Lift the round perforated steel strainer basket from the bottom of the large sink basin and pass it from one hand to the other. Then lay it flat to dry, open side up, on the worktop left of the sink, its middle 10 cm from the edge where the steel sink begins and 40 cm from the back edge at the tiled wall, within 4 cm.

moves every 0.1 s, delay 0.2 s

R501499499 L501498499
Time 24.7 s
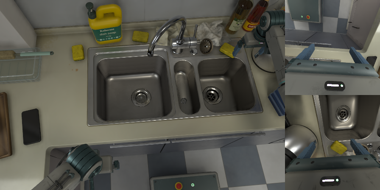C568 R617717389500600500400500492110e624662298 L463699264500600500400500492110e411609198

hold
Le497492507
R501498499 L500498498e494482515
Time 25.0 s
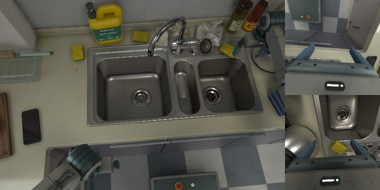C568 R617717388500600500400500492110e624662298 L463699264500600500400500492110e411609198

Le492474522
Le493472525
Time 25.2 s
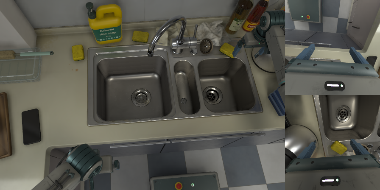C568 R617717388500600500400500492110e624662298 L463699264500600500400500492110e411609198

Le495475523
R501499499 Le497484516
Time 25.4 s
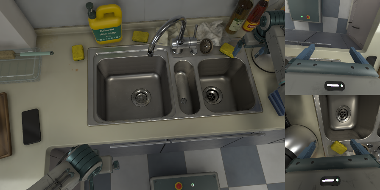C568 R617717388500600500400500492110e624663298 L463699264500600500400500492110e410605202

hold
hold
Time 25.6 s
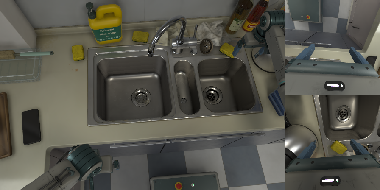C568 R617717389500600500400500492110e624663298 L463699264500600500400500492110e409600206

hold
hold
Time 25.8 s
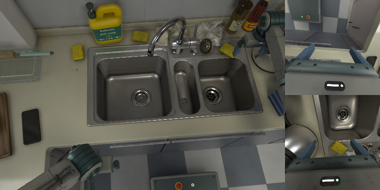C568 R617717389500600500400500492110e624664298 L463699264500600500400500492110e409598207

hold
L500501502501496499460e503519485
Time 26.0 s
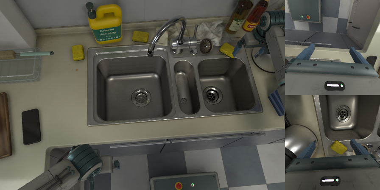C568 R617717388500600500400500492110e624664298 L463699264500600500400500492110e409598208

L501503506501492497460
L501506512501487495460
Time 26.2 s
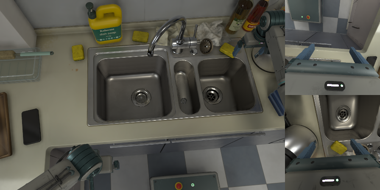C568 R617717388500600500400500492110e624664298 L463699264500600500400500492110e409598208

L501509516501483493500
L502511520502481491500
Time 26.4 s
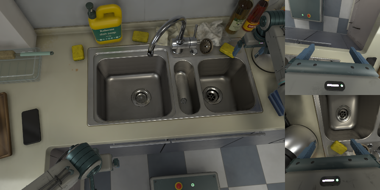C568 R617717389500600500400500492110e624664298 L463699266502600500401502487110e409603204

L504513524501480490460
L505513528501479490460
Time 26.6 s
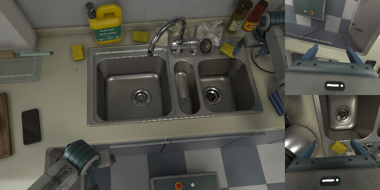C568 R617717388500600500400500492110e624664298 L463701269506600501403506477078e412613198

L506514530500479490500
L507514531499479490500
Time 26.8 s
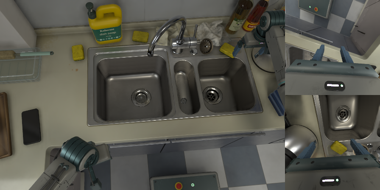C568 R617717388500600500400500492110e624664298 L463703273512599503407512466039e415622194

L507515533499479489500
L508516535498479489500
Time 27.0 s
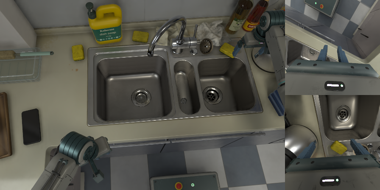C568 R617717389500600500400500492110e624664298 L464706278517598505412517455030e420634192

L508517537498480489500
L510517540497480489500
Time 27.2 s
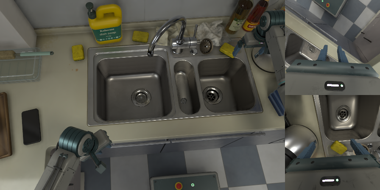C568 R617717389500600500400500492110e624664298 L465709283523597506420522444030e426644193

L511517541496480489500
L512518544495480489500
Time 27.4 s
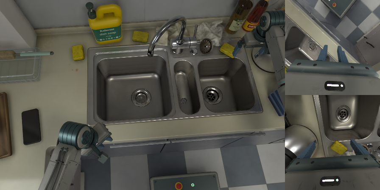C568 R617717388500600500400500492110e624664298 L466712290528596508428526435030e432654196

L512519545494480489500
L513520547493481490500
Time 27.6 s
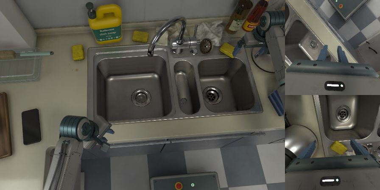C568 R617717389500600500400500492110e624664298 L467715297533594509438529427030e438662200

L515520548492481490500
L517521550491481490500
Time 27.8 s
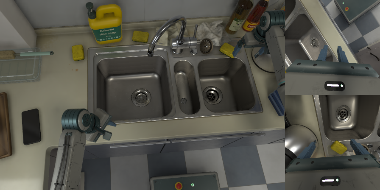C568 R617717389500600500400500492110e624664298 L469718304538592509449530419030e445669207

L518522551491481490500
L520523552491481491500
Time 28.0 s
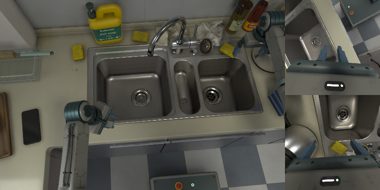C568 R617717389500600500400500492110e624664298 L471722313543590509460528413030e451675215

L521523552490481491500
L522523553490481492500
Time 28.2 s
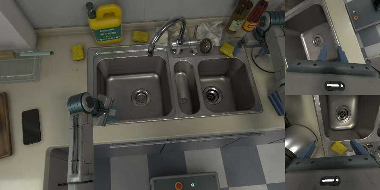C568 R617717389500600500400500492110e624664298 L474726321547588509471526408030e458679224

L523524554489481493500
L524525554490481494500
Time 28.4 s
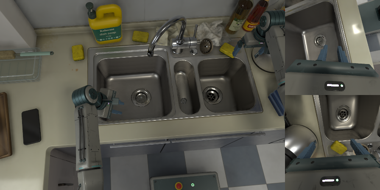C568 R617717389500600500400500492110e624664298 L477730330551586510482521404030e464681233

L525525553490480494500
L525524550490480495500
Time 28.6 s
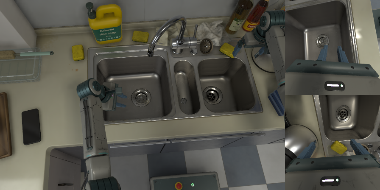C568 R617717389500600500400500492110e624664298 L480734339554584510494515401030e470681243

L524523546491481497500
L520518537493484498500
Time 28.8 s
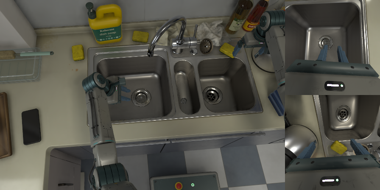C568 R617717389500600500400500492110e624664298 L484739348556582511505510401030e475680252

L515513527495487499500
L509507516
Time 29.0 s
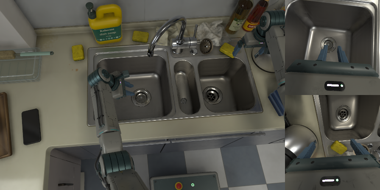C568 R617717389500600500400500492110e624664298 L488743356556582512516504401030e479678261

hold
hold
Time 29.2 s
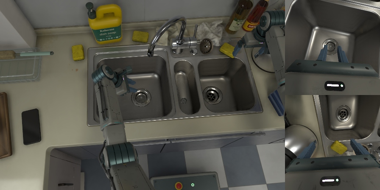C568 R617717389500600500400500492110e624664298 L490745361556582514523501403030e482675267

hold
hold
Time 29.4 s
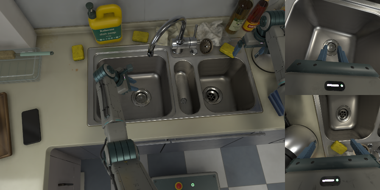C568 R617717389500600500400500492110e624664298 L491746362556582515525500403030e483674269

hold
hold
hold
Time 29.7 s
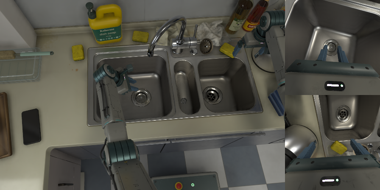C568 R617717389500600500400500492110e624664298 L491746362555582515525500403030e483674270

L501497498
hold
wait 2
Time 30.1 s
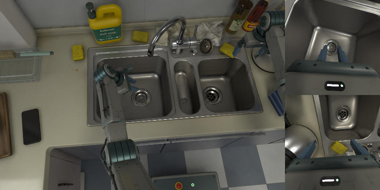C568 R617717389500600500400500492110e624664298 L491746362555582515525500403030e483674269

hold
hold
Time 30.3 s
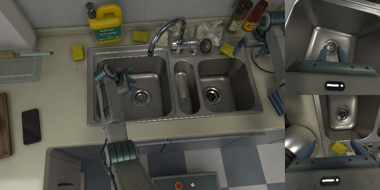C568 R617717389500600500400500492110e624664298 L491746362555582515525500403030e483674269

R500498499e500501502 L501501499e500501503
Re500504503 L501505499e500505503
Re500508503 L501509499e500509503
R501498499e500512503 L500513499e500513503
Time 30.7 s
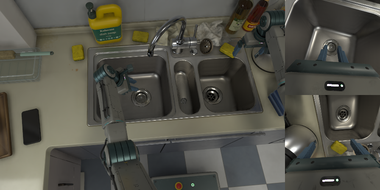C568 R617717389500600500400500492110e624664298 L491746362555582515525500403030e483675269

Re500515504 L500516499e500516503
R501497499e500517504 L500519499e500520503
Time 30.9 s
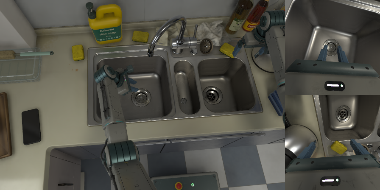C568 R617717389500600500400500492110e624666298 L491748362555582515525501403030e483676269

Re500519505 L501522499e500522503
Re500520505 L501524499e501524503
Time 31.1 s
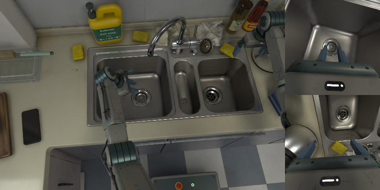C568 R617717389500600500400500492110e624668298 L491751362556582515525500403030e483679269

Re500521506 L501525499e501525503
Re500521506 L500525499e500526503
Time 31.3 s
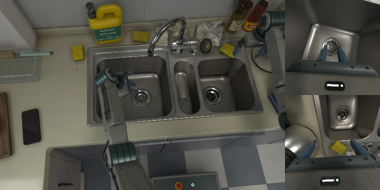C568 R617717389500600500400500492110e624672298 L491755362556582515525500403030e483683269

Re499521506 L500525499e500526503
Re499520507 L500524499e500525503
